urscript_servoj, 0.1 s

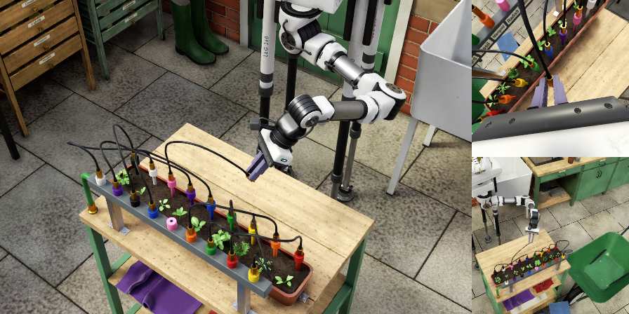R joints -69 82 67 103 83 81 15, 779 82 1052, 37 -44 -82, -75 -66 1, 13. Torso joints 643. Base. Camera 1743 504 2199, -63 -30 -72, -43 90 -1
servoj([-1.2064, 1.4323, 1.1634, 1.8023, 1.4408, 1.4094, 0.2684])
rq_move(226)
set_torso([0.643])
set_base([0.000, 0.000, 0.0000])

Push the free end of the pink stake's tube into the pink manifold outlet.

servoj([-1.1766, 1.4915, 1.1055, 1.8312, 1.4728, 1.3475, 0.1005])
rq_move(255)
